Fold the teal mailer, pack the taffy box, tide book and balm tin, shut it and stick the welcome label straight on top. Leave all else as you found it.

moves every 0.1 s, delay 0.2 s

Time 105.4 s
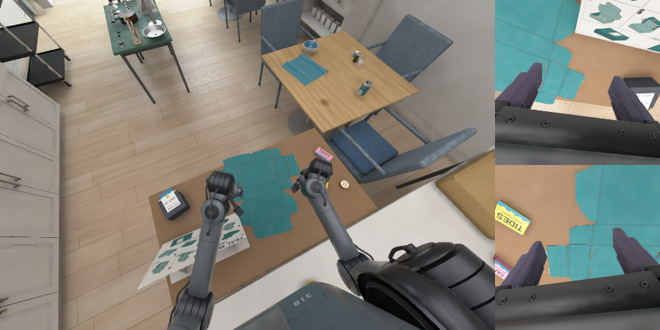C565 R565695313500600500410500457094e583648229 L478673291500600500410500457094e461646207

hold
L500500501
L500498505502502501500
L499494511506506503500
L499490518509510505500
L500486525512513507500
L501482530515517509500
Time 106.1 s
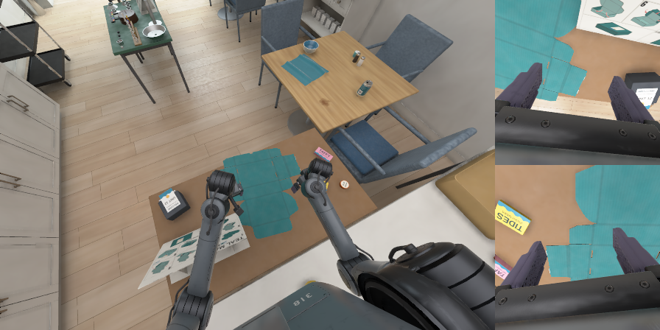C565 R565695313500600500410500457094e583648229 L478672293498600504408500461094e460646208

L503479533517522511500
L507476535519525513500
L511474535520528515500
L515474533519532517500
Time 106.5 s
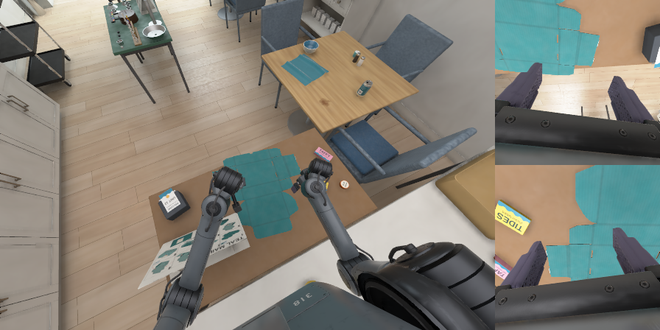C565 R565695313500600500410500457094e583648229 L478664306488595528401492486094e451644214

L518476528518536518500
L521482521517538520500
L520491512514539521500
L516500504510540523500
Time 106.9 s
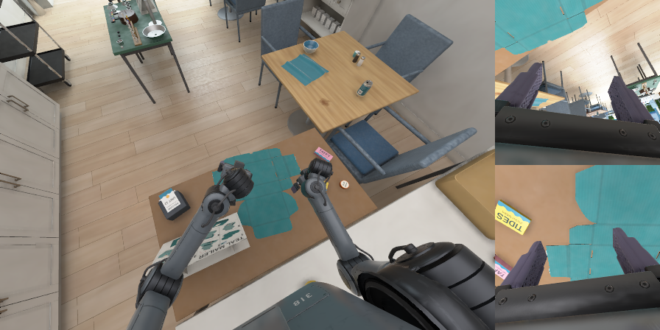C565 R565695313500600500410500457094e583648229 L485653321487579560410465527094e435637223

L510510495506540524500
L500520487502540524500e459464509
L488529479498538524500e459458508
L474534473494535524500e461456505
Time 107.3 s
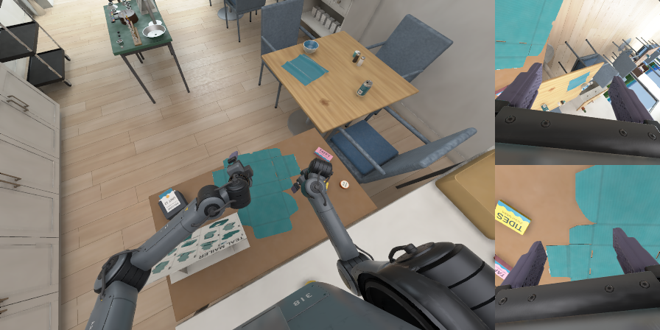C565 R565695313500600500410500457094e583648229 L492652323504566575457433561094e416623231

L461537468490532523500e464456501
L450537463487528521500e467456497
L441533459484524519500e470457493
L435528456482521517500e473459490
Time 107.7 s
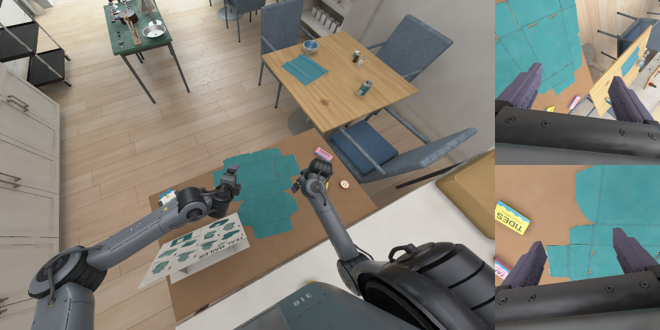C565 R565695313500600500410500457094e583648229 L481667312516575564520434573094e399604234

L434521454482517514500e477459489
L436515454482513512500e479463487
L439509455482510510500e483468486
L446504456483507508500e486472486
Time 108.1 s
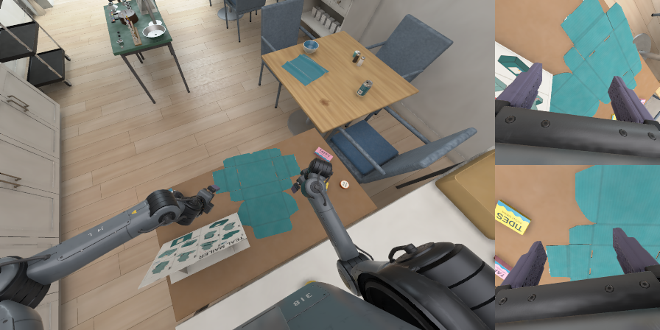C565 R565695313500600500410500457094e583648229 L454679292511592538558463573094e387586229

L455500460485505506500e489477487
L463498465487503504500e492480489
L471497471489502502500e494483491
L479497478492501501500e496488493
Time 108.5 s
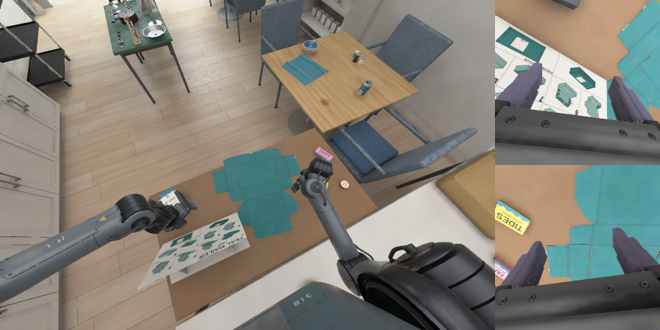C565 R565695313500600500410500457094e583648229 L430681273503599514569488571094e380573222

L486498485494501501500
L494499493
L498500498
hold
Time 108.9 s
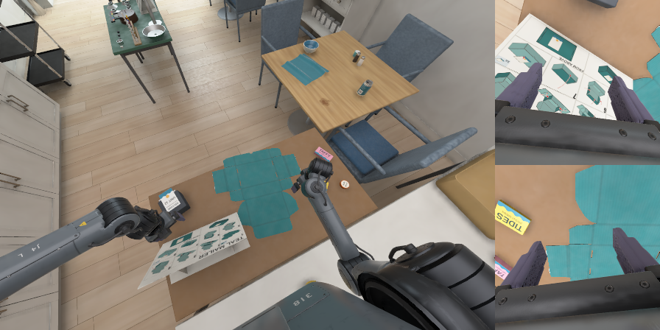C565 R565694313500600500410500457094e584648229 L420679263501600501571499570094e378567218

hold
hold
R501500501500499499500
R506500504501496497500
R513499508503492495500
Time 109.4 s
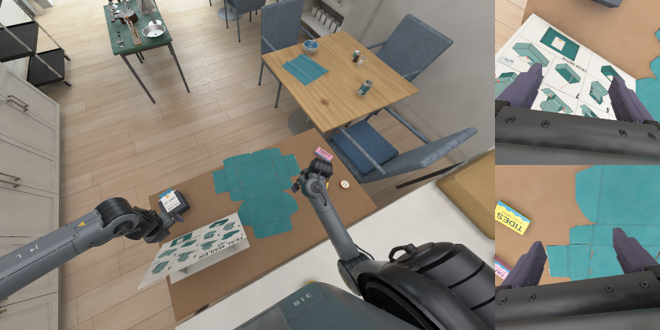C565 R565695313500600500410500457094e584648229 L419679262500600500571500570094e378567218

R519497513505487491500
R524495519507482488500
R528493524508477485500e523491502
R528491528508472483500e527489503
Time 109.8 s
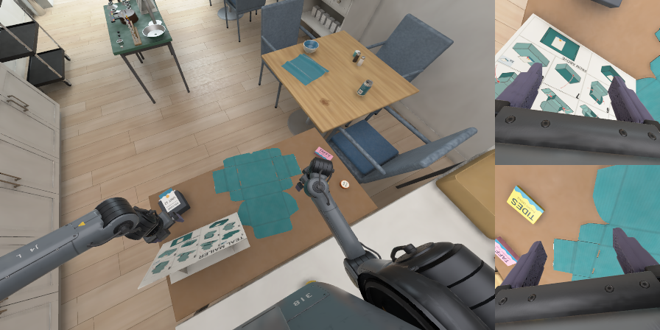C565 R572694317511599506419512443094e588647230 L419679262500600500571500570094e378567218

R527489531508467481500
R523487534508462480500
R516486535507458479500
R506486533505455478500e541475512
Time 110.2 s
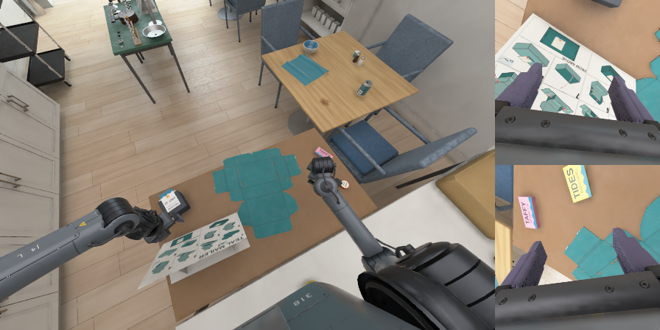C565 R584690330529592527459538417094e601642233 L419680262500600500571500570094e378568218

R498489528503452478500
R491494520500450478500e540468515
R484502509497449479500e537465517
R481508499494448480500e533464518
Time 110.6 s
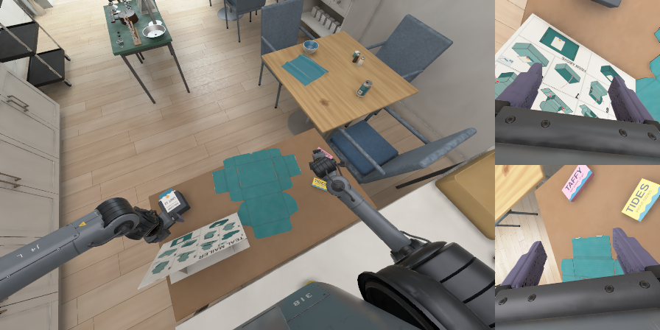C565 R586685344528579554536544418094e618632238 L419680263500600500571499570094e378568218

R482514486491448482500e530462519
R486519474488451484500e526461520
R492522464485454485500
R500521457483456486500
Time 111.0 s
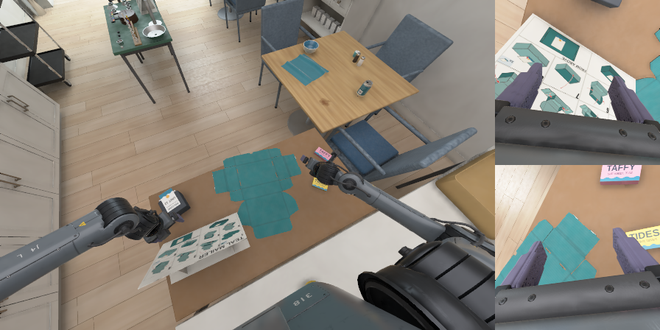C565 R579689341506580560593517469094e634616247 L419680263500600500571500570094e378568218

R508519453482460487500
R515516451481465488500
R520511452481470490500
R523506457482475492500
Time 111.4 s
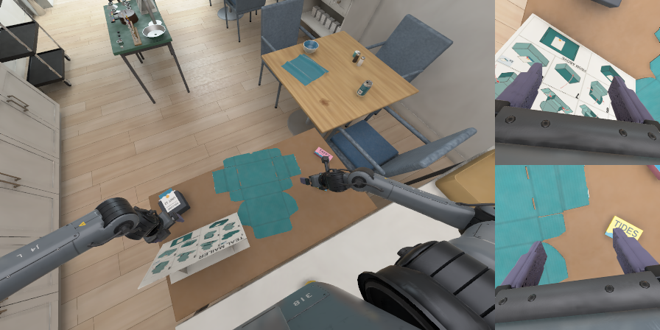C565 R580698322493593536595496530094e641599256 L419680263500600500571500570094e378568218

R523503462484480493500
R520501469486484494500
R516499477489489495500
R511498486493493497500
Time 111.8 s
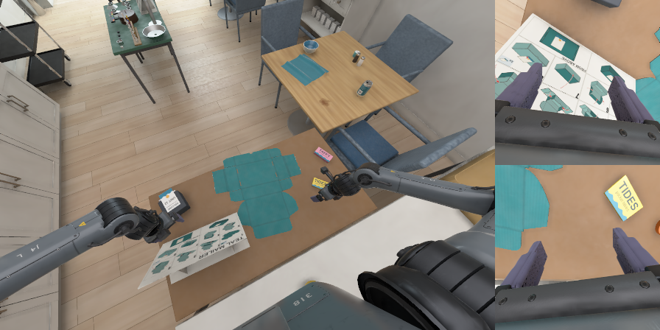C565 R590700304496600509577497563094e643586265 L419680263500600500571500570094e378568218

R505499492
R502500497499499499500
hold
hold
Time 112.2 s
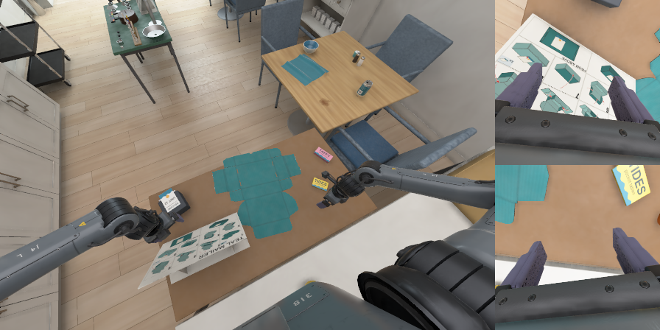C565 R594700298500600500571500570094e643582268 L419680262500600500571500570094e378568218

hold
B500500497
B501500488
B503499475
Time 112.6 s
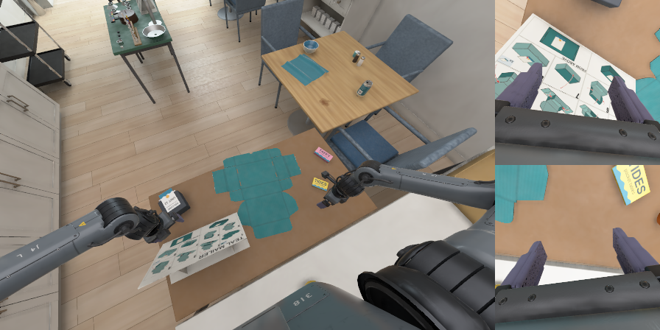C565 R594700299500600500571500570094e643582268 L419680262500600500571500570094e378568218

B504498461
B505497449
B505497440
B506497434
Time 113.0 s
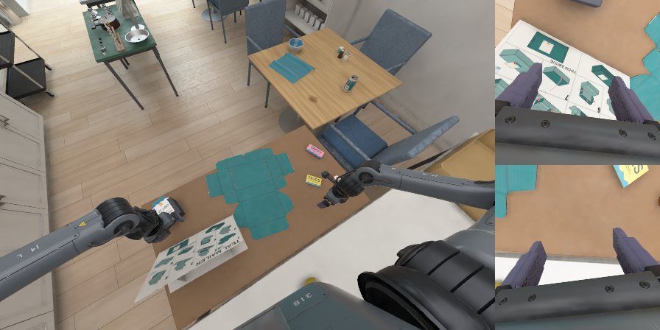C565 R594700299500600500571500570094e642582270 L419680263500600500571500570094e377568215

B506497429
B507497428
B507497430
B506497435
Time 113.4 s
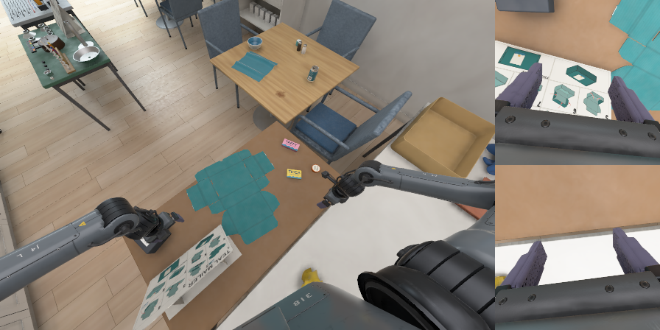C565 R594700299500600500571500570094e641582271 L419680263500600500571500570094e377568214

B505497442
B504498452
B503498464
B502499478
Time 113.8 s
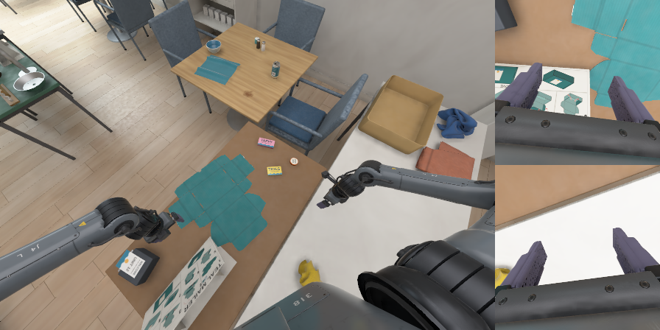C565 R594700299500600500571500570094e642582270 L419680263500600500571500570094e377568215

B501500491
hold
hold
hold
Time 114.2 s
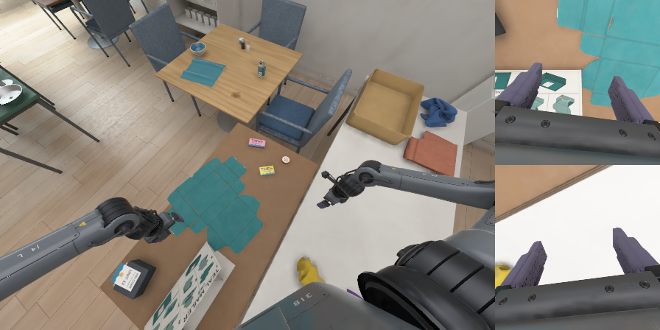C565 R594700299500600500571500570094e643582268 L419680262500600500571500570094e378568218

hold
hold
R490499507501500501476 L500505499500500500460
R478498516 L500511498500499500460
R465497523502500502500 L500516498500499500460
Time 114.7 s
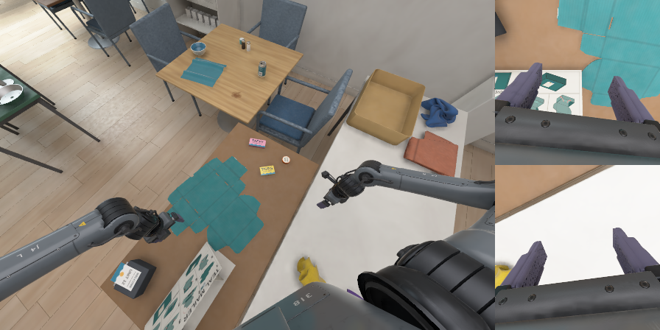C565 R594700299500600500571500570094e643582268 L419680263500600500571500570094e378568218

R456497527503500503500 L500518498
R453496527502500502500 L500516498
R451496526502500502500 L500511499500499500460
R450496525503500503500e470528522 L500505500500499501460
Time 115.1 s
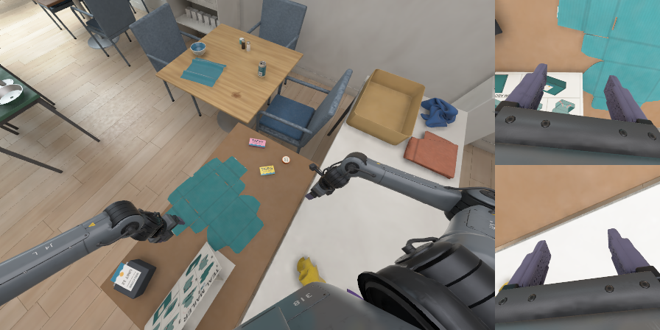C565 R577699309497600504571500570074e638599267 L419687261500600500571500571075e378572219

R451497523503500503500e471516528 L500502500500500500460
R451496522503500503500e469512529 L500500500500500500462
R449496520503500503500e467512526
R449497518503500503500e466509526
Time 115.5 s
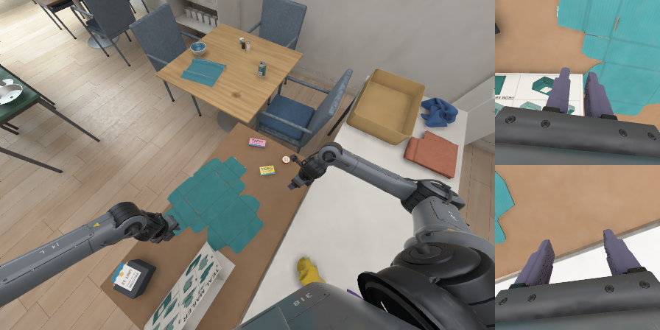C565 R555697320493599508571500570070e624612276 L419689261500600500570500571017e379574220

R449497517503500503500e464510523
R448497516503500503500
R447497513502500503500
R447497511503500503500
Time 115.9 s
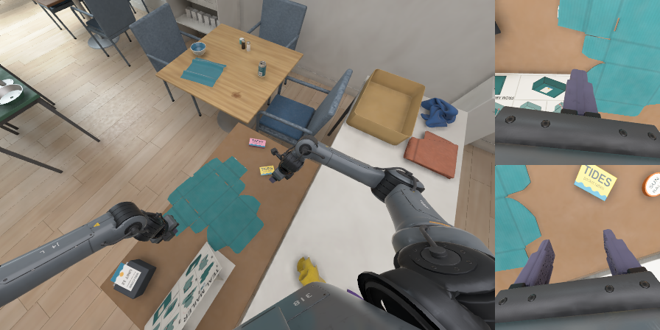C565 R532695328488599512571500570070e609617287 L419689261500600500570500571000e379573220

R447497509503500503500
R447498506503500502500
R446498506503500502500
R446497504503500503500 L500500500
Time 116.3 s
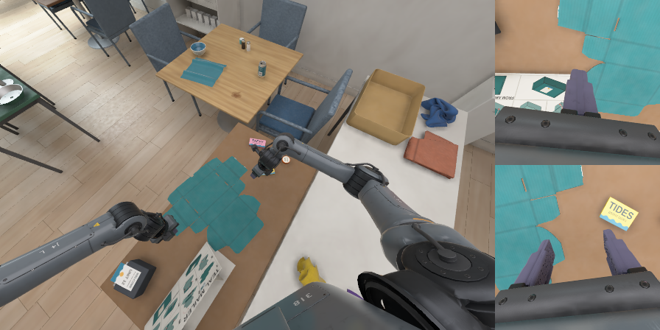C565 R509694333484598516571500571070e590623293 L419689261500600500570500571000e379573220

R446497502503500503500
R446498500503499503500e460503500
R446497499503500503500
R446497495503500503500
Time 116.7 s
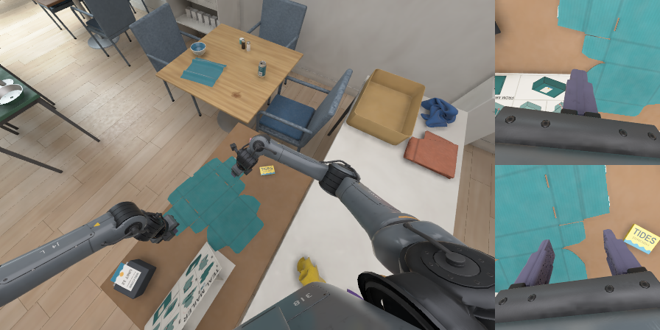C565 R484693334481596520571500571070e571624296 L419689261500600500570500571000e379573220

R447497494503500503500
R447498492503500503500
R449498491503500503500
R460498492502500503500
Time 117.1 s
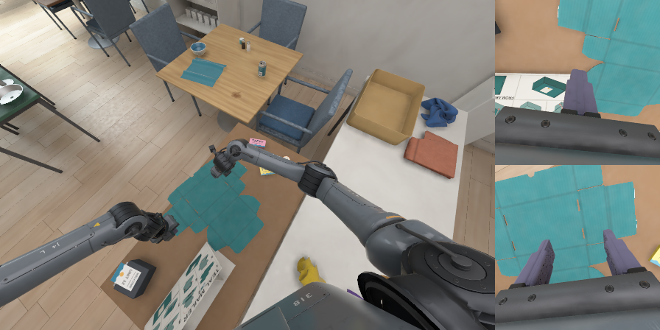C565 R460692332477594523571500571070e553624296 L419689261500600500570500571000e379574220

R473498495
R487500498501500501500
hold
hold
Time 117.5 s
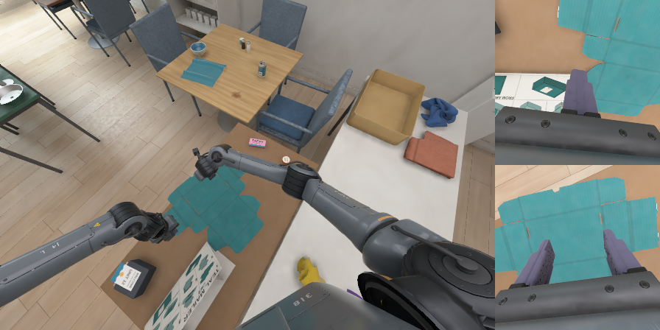C565 R444692329474593526570500571070e539621294 L419689261500600500570500571000e379574220

hold
hold
R500503500e501505498 L500503500
R500509500e501511498 L500509500e500507500
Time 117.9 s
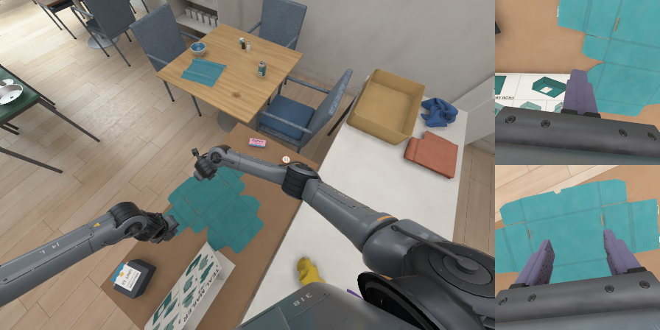C565 R444692329473593526570500571070e538620294 L419689261500600500570500571000e379574220

R500515499e500516499 L500515499e500513500
R500519500e500519500 L500519500e500519500
R500523500e500520500 L500524500e500523500
R500525500e500520500 L500525500e501523501
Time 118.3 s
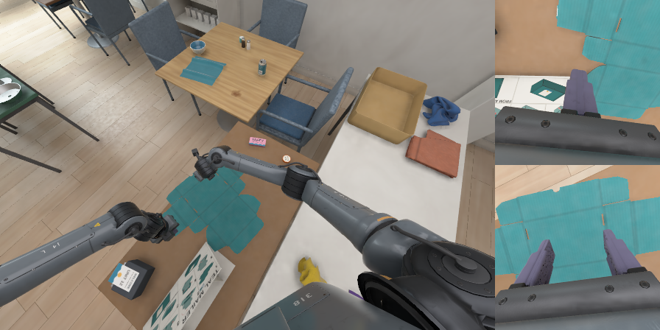C565 R444692329473593526570500571070e538620293 L419690261500600500570500571000e379572220

R500522500e500520500 L501522500e500521500
R500519500e501520500 L500520500e500520500
R500520500e501520500 L500520500e500519500
R500521500e500520500 L500520500e500519500
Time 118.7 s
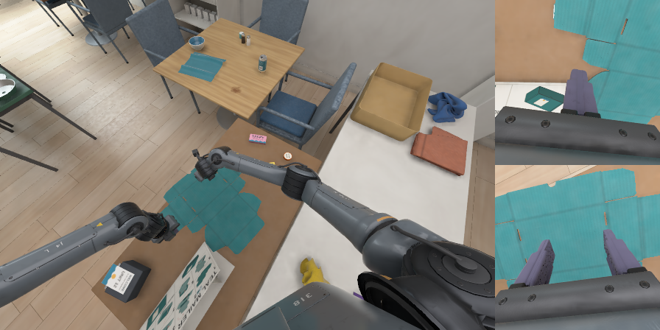C565 R444694329473593526570500571070e538620293 L419691261500600500570500571000e379573220

R500519500e500520500 L500518500e499519499
R500518500e500520500 L500518500e499519499
R500519500e500520500 L500519500e500519500
R500520500e500520500 L500520500e500519500
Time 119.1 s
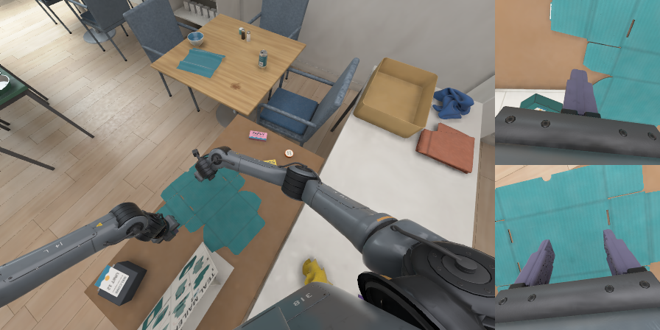C565 R444694329473593526570500571070e538620293 L419691261500600500570500571000e379573220

R500520500e500520500 L500520500e500520500
R500519500e500520500 L500520500e500520499
R500519500e500520500 L500520500e500520499
R500520500e500520500 L500519500e500519500
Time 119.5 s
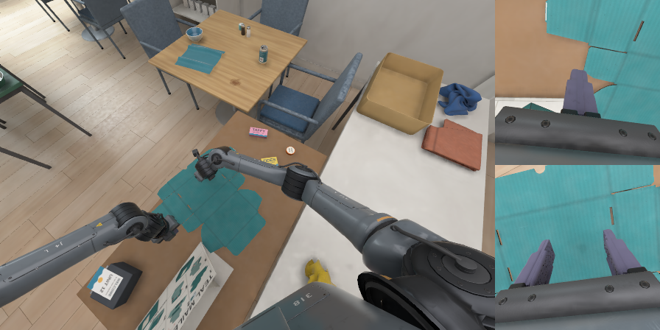C565 R444694329473593526570500571070e538620293 L419691261500600500570500571000e379573220

R500518500e500520501 L500517500e499518499
R500512500e501518501 L500513500e499515498
R500506500e501511500
R500502500 L500501501
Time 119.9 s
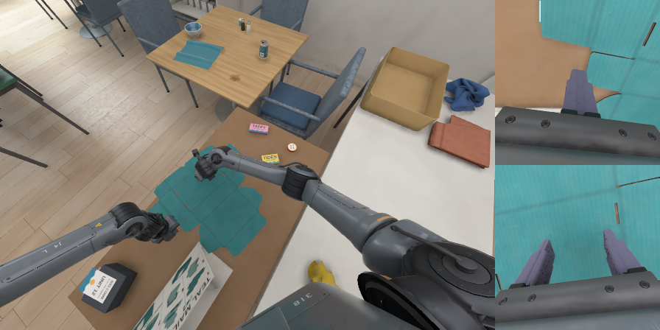C565 R444693329473593526570500571070e538620293 L419690261500600500570500571000e379573220

hold
hold
hold
R500501500 L500501499
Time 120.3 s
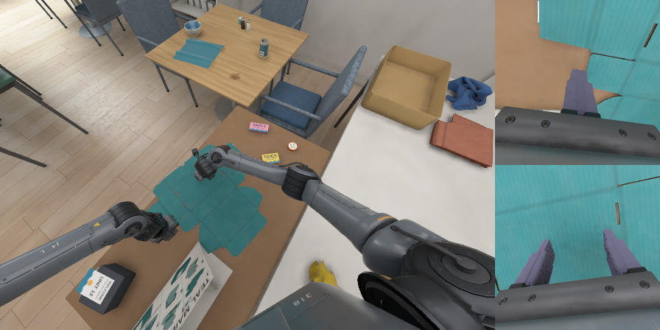C565 R444692329473593526570500571070e539621293 L419689261500600500570500571000e379573220

R500505500
R500510500
R500512499500499500500
R500511499
R500509500
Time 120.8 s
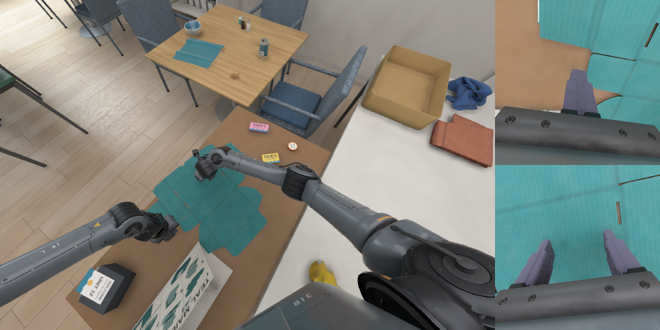C565 R444694329474593526570500571070e538621293 L419689261500600500570500571000e379573220

R500508500
R500507500
R500507500
hold
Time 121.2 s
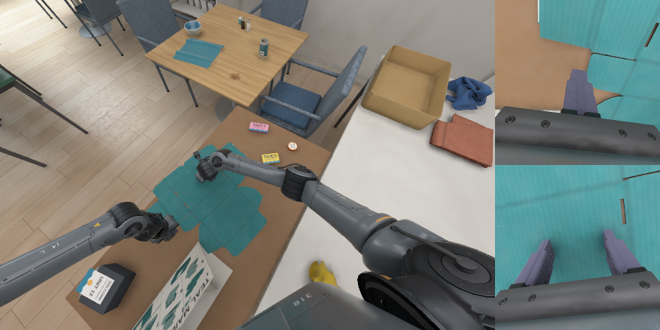C565 R444698329473593526570500572070e538622292 L419689261500600500570500571000e379573220

hold
R500508500 L500515499
L500529499e503525499
L501526499e502523497
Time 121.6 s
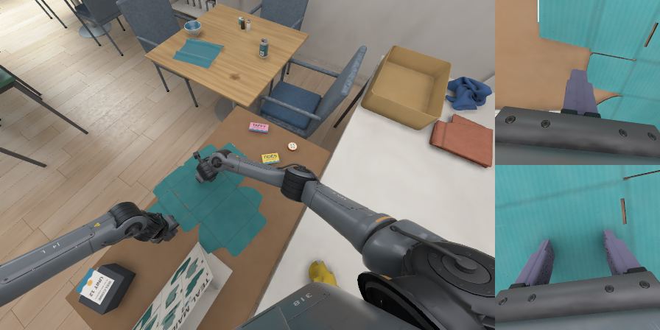C565 R444698329474593526570500572070e538622292 L419690261500600500570500571000e379573220

L500515499501501500500
L500507501
L502504501
L505503505
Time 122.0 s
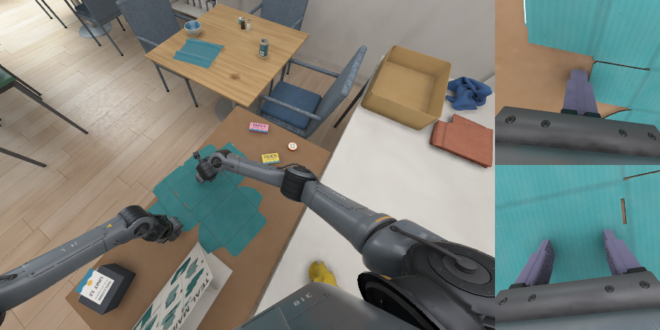C565 R444698329473593526570500572070e537621292 L419700261500600500571500571000e380582220

L509502508
L510496509
L506490505501499499500
L506484506503500497500
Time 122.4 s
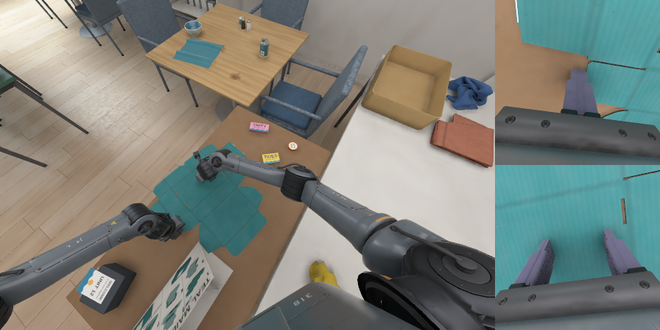C565 R444698329473593526570500572070e538621292 L421700263499600500571501571000e382582222

L506481507505500495500
L508481509506500494500
L510483510507500494500
L511486511507500494500
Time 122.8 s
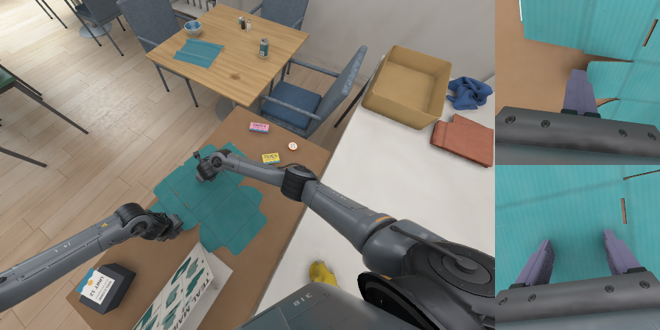C565 R444698329473593526569500572070e538621292 L422693264503600503570495571000e380580219

L511488512506500494500
L512492513505500494500
L513495513505500495500
L513498510504500496500
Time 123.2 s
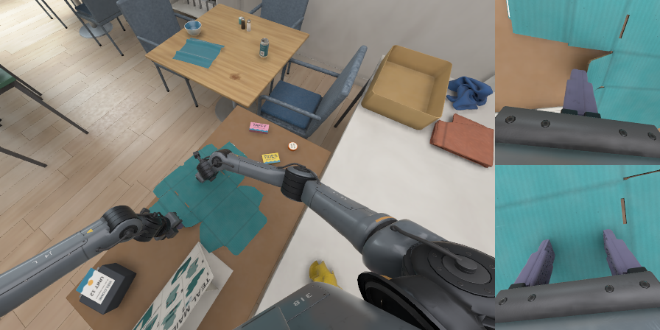C565 R444698329473593526569500572070e538621292 L426687268511599511570484570000e377577214

L513499510504500496500
L512500511504500496500
L512500511503500496500e502501505
L511500510502500498500
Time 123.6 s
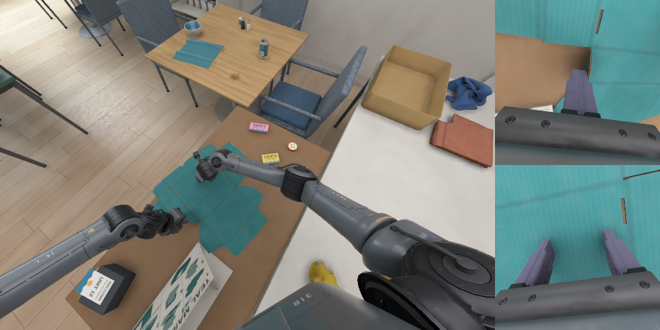C565 R444698329473593526569500572070e538621292 L431686273517597517568476569000e377578214

L511501509
L511503509
L510503509
L509505508
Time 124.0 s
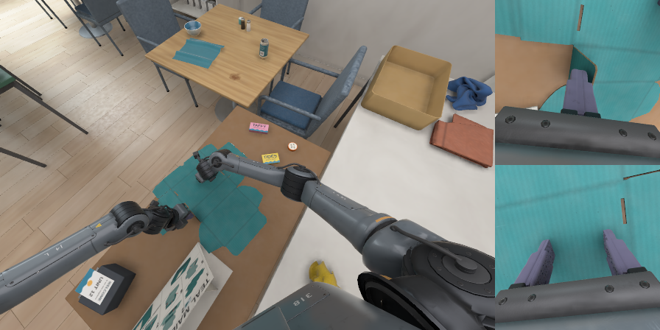C565 R444698329473593526569500572070e538621292 L436686278519596520568472568000e379579217

L509507508
L509509508
L509510507
L509514507
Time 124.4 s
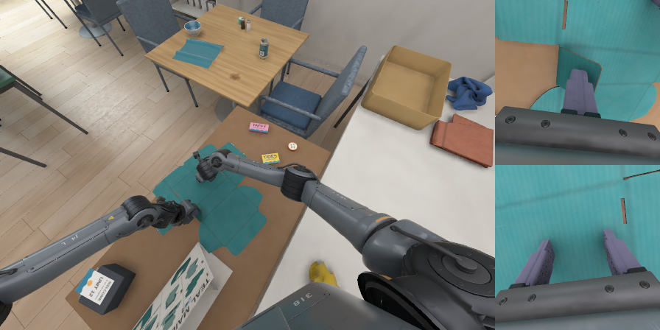C565 R444698329473593526569500572070e538621292 L440689282519596520568472568000e382581223

L509518507
L507518505
L504515503
L501509501
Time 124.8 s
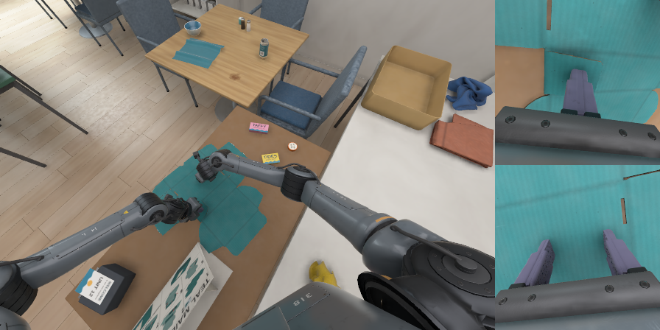C565 R444698329473593526569500572070e538621292 L444695286519596520568472568000e386586227

L501503500
L501489500e497491500
L501472500e493481498
L500462499e491476496
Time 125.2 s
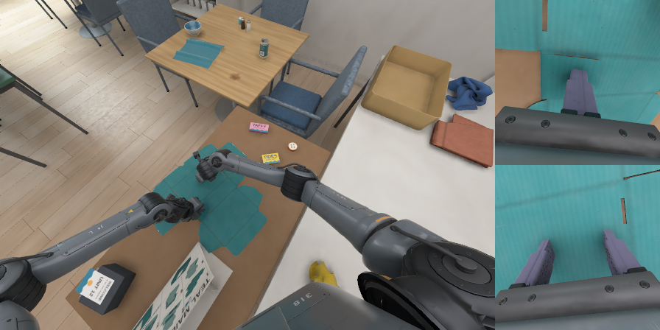C565 R444698329473593526569500572070e538621292 L444697286519596519568473568000e387588229

L499464498
L499478499
hold
L501500499
